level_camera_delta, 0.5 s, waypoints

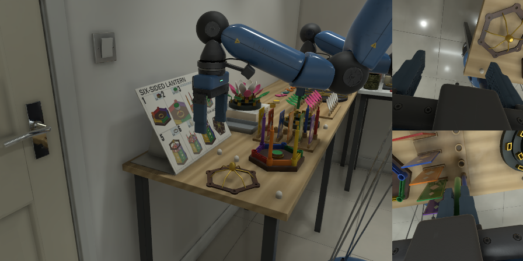R 410 290 1244, -5 100 3, 51 0 86, 11. L 38 254 762, 0 100 0, 51 0 86, 94. Base. Camera 489, 0 34 94, 100 0 0

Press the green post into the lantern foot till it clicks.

R483480408499500503489 L500500500 B500500500
